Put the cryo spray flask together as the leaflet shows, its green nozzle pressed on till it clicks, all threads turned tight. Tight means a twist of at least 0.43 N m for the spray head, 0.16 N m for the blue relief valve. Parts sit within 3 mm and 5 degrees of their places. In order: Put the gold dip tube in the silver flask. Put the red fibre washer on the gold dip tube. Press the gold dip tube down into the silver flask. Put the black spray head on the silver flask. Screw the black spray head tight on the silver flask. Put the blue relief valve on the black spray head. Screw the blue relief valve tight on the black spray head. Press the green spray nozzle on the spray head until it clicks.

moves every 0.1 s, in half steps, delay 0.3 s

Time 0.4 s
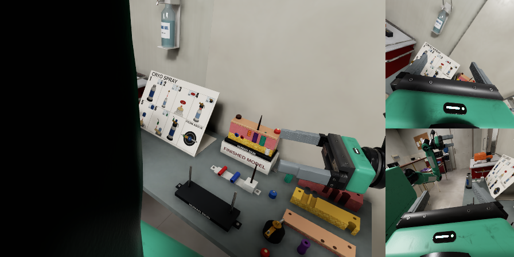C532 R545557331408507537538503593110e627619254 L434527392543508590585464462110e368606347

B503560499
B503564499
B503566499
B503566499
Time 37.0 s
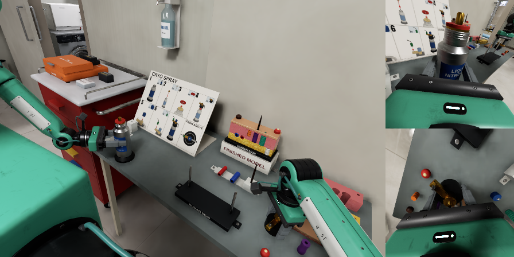C532 R571635340501600501492499600057e581593248 L442623423597509523523501403061e331545410

R425430550517520499500e510472560
R417442556517520499500e506484571
R412450557518520501500e503484576
R409460559518522501500e499488581
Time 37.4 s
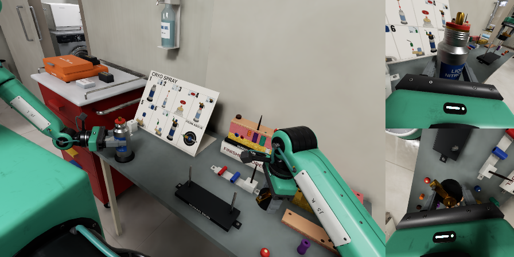C532 R561615347502600509505491599057e583590257 L442623423597508523523501403061e331545410

R408466557517522502500e495480586 L497500500
R405474560515522503500e487486598
R405478560514522505500e482482599
R405482560510524507500e478470600
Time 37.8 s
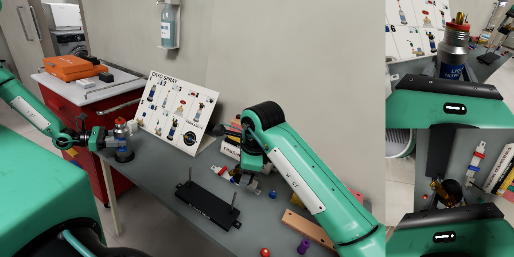C532 R543605360505598521520478595057e583586273 L442623423597508523523501403061e331545410

R405482557506524508500e474456601
R405484557502522509500e465460602
R404486556499522508500e454454605
R404488556494524509500e448460603
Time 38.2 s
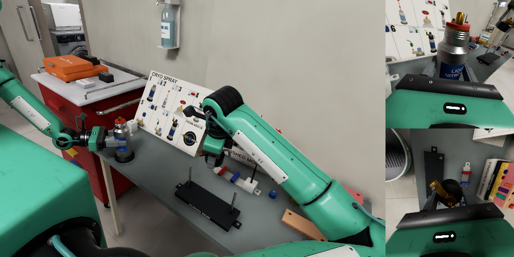C532 R522600373506595529537470588057e579581294 L442623423597508523523501403061e331545410

R406486554492524509500e438458603
R404488556489522508500e431456598 Le504496502
R404488553488522507500e425462590 Le509494506
R404488553486522508500e420452583
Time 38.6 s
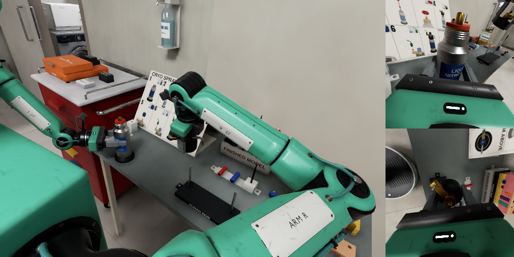C532 R502598385505596527553474581057e570571317 L442623423597508523523501403061e331545410

R403492551483522508500e414460578 Le500502500
R406492551485520507500
R404494553486520505500 L499500498
R406490554488518504500
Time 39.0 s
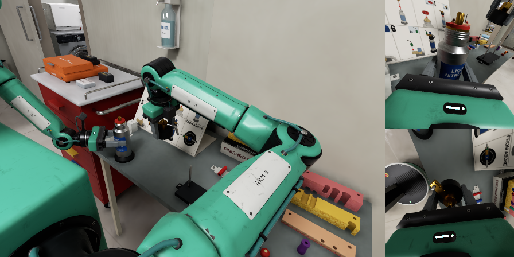C532 R481596397504599516568486572057e554562337 L442623423597508523523501403061e332545410

R406494551490518503500
R417496546492516503500
R430496541497512502500
R452496529498508501500
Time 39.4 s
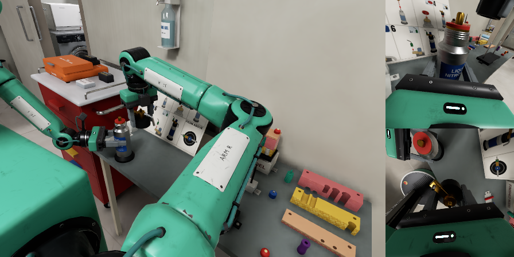C532 R460595409502600504578496562057e532557351 L442623423597508523523501403061e331545410

R469496519
R481498512501502502500
R488498507501502502500e484492505
R494498502e493490500
